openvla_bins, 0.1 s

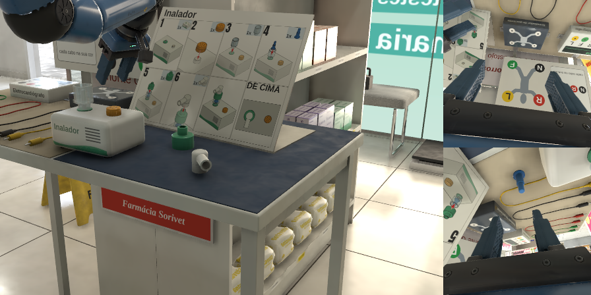R -248 -164 1181, -42 66 63, -69 22 -69, 47. L -398 -336 1162, 35 63 69, -79 -20 58, 94. Camera 349, 0 -95 -32

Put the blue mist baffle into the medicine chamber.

127 135 129 129 115 123 127 128 128 128 128 128 128 255
